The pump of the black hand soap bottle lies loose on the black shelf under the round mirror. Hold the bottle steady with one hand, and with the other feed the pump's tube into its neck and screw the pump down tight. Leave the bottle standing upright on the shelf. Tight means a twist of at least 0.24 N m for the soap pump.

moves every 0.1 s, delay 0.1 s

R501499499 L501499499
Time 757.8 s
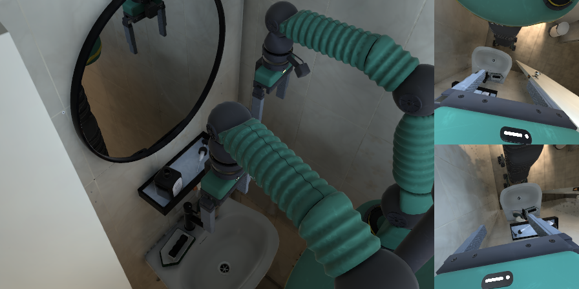C551 R537685432500600500440500420110e595619379 L508683355500600500440500420110e550616289

B505501499
B518503496
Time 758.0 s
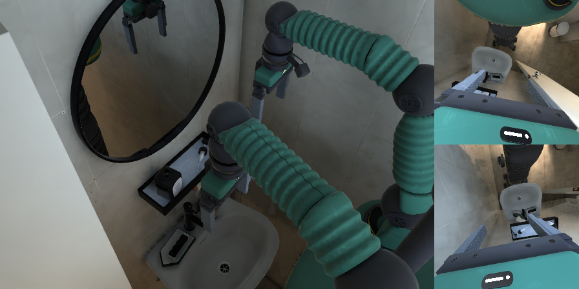C551 R537685432500600500440500420110e595619379 L508683355500600500440500420110e550616289

R498499500 B532505493
B539506492
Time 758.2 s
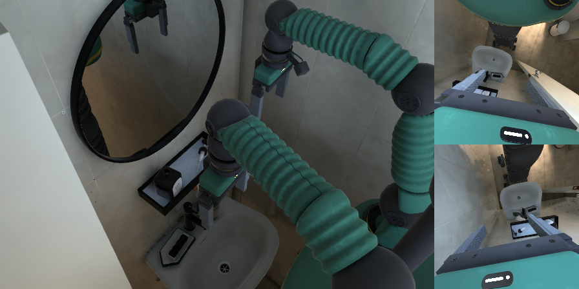C551 R537684433500600500440500420110e592619381 L507683357500600500439500420110e547616291

B536506493
B524504495
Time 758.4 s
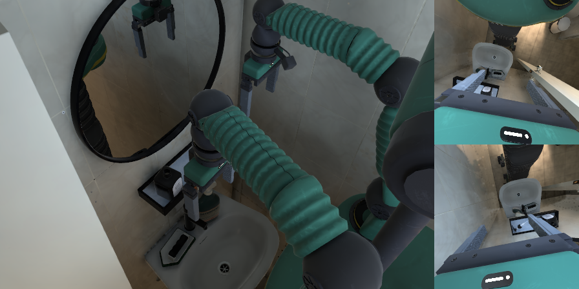C551 R528685440500600500438500421110e585619385 L497683364500600500438500421110e539616296

hold
hold
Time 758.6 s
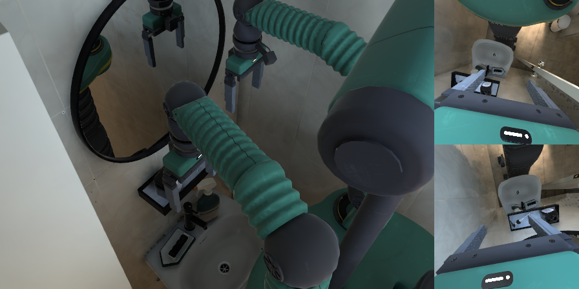C551 R520687445501600499438500422110e580619388 L489685369501600499438500422110e533616299

hold
hold
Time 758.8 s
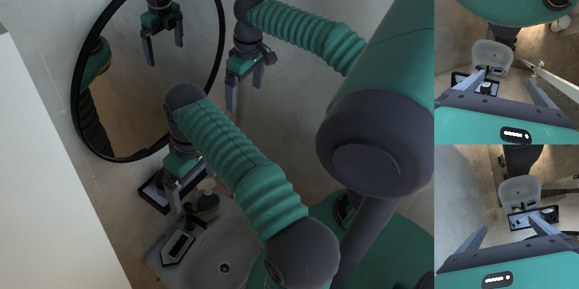C551 R523685442501600500438500422110e581619387 L492684366501600500438500422110e534616299

hold
R492503506
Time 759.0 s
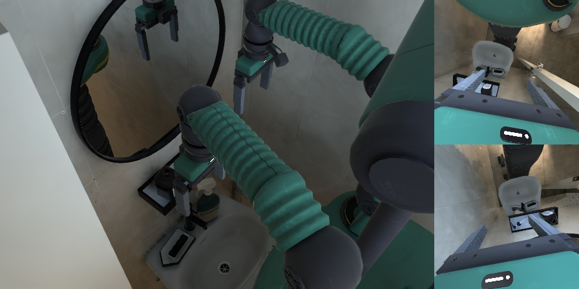C551 R526684440499600501438500422110e581618387 L495683365500600500438500422110e534615299

hold
hold
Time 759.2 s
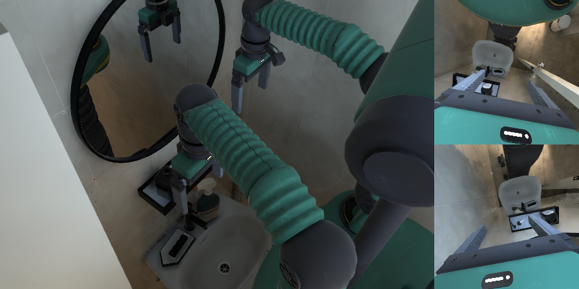C551 R524685443500600500438500422110e580619388 L493684367500600500438500422110e533616299

L503497495
hold
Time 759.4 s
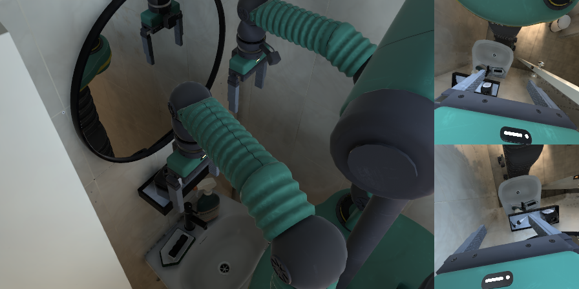C551 R523686443501600499438500422110e580619388 L492684367501600499438500422110e533616300

R504498496500500500460 L504498496500500500482
R499503499500502501460 L500503502501500502500
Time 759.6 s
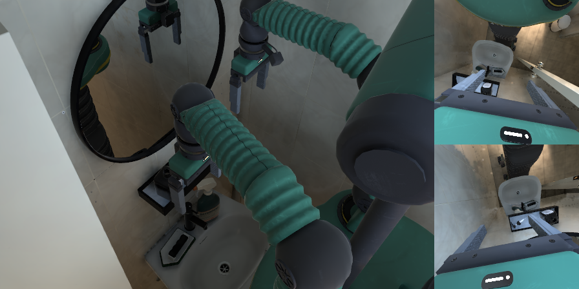C551 R524685442500600500438500422110e580619387 L493683366500600500438500422110e533616299

R495509501499506502460 L496508507503499504500
R491518501498512504460 L494517513505498508500
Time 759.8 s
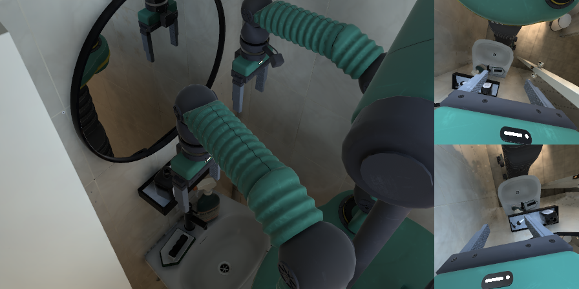C551 R524686442499600500436499423084e580619388 L493684367498600501438500422092e533616299

R489527500498518506461 L494525518508498512500
R487534500498523507500 L493532523510497516500
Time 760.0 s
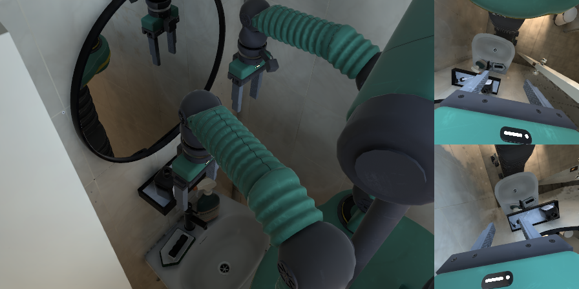C551 R521691442496600498429496430056e580619388 L491689370492600504439499420092e534615298

R485539499497527509500 L492536526512496519500
R483543500497528510500 L491538528513496520500
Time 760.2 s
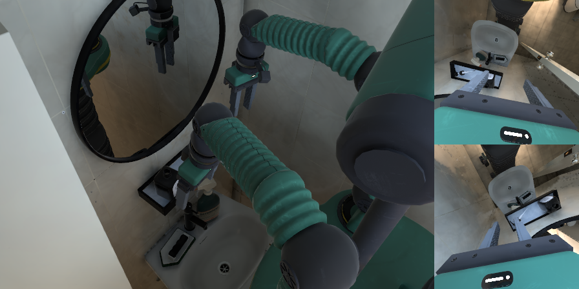C551 R518699443491600498417491444038e579619389 L489697376480597511442497419092e535615298

R482544502497529510500 L491538529513497521500
R482542502497528510500 L491537528513497520500
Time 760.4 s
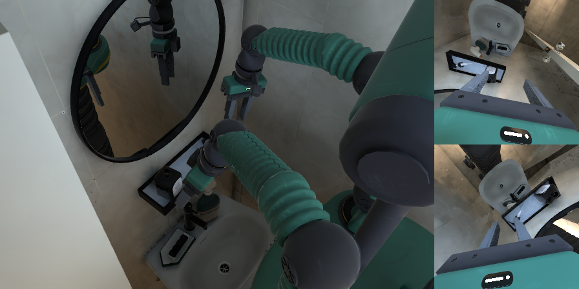C551 R516706443485599497410485458038e578620390 L488703380469594517444496417092e535615299

R483540502498527509500 L492536527513497519500
R484538502498525509500 L494535526513497518500
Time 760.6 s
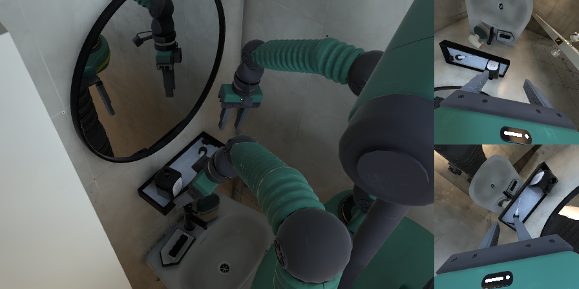C551 R512716443478598499405478478038e577621391 L485712386455586523447495415092e534616303

R484537503498523508500 L495534526513498518500
R482535505499519507500 L494533527513498519500
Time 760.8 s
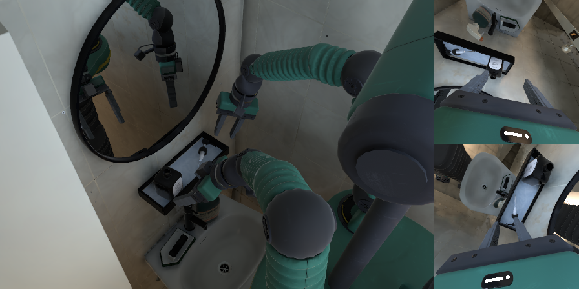C551 R508725444472596502404472497038e574622393 L483719392443577529450495413092e531617312

R480533507499513505500 L494534528513498519500
R480529508500507503500 L494531527513498518500
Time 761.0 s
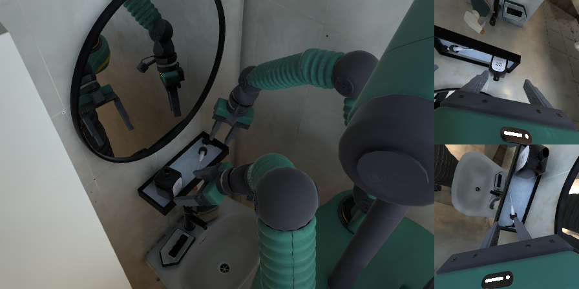C551 R503734446468594505406467514038e571624395 L481729399431563534453496412092e528622324

R482523508 L496526522511498515500
R487515505 L498518515509499512500
